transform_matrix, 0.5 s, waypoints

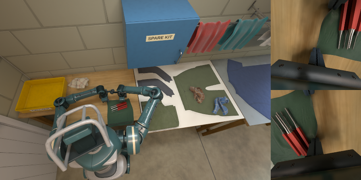R 435 -138 16, -1 5 -100, 100 5 -1, 2. L 443 -3 16, 0 -9 -100, -100 -4 0, 2. Base. Camera -56 -201 1080, 49 -6 -87, -9 -100 2
right matrix: -0.047 0.999 -0.007 0.435 0.998 0.048 0.049 -0.138 0.050 -0.005 -0.999 0.016; gripper: 0.002
left matrix: 0.041 -0.999 0.004 0.443 -0.995 -0.042 -0.095 -0.003 0.095 0.000 -0.995 0.016; gripper: 0.002
base: 0.000 0.000 0.000

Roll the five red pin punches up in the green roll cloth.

right matrix: -0.047 0.999 -0.001 0.470 0.997 0.047 0.056 -0.103 0.056 0.002 -0.998 0.016; gripper: 0.000
left matrix: 0.044 -0.999 0.003 0.478 -0.995 -0.045 -0.089 0.031 0.089 0.001 -0.996 0.016; gripper: 0.000
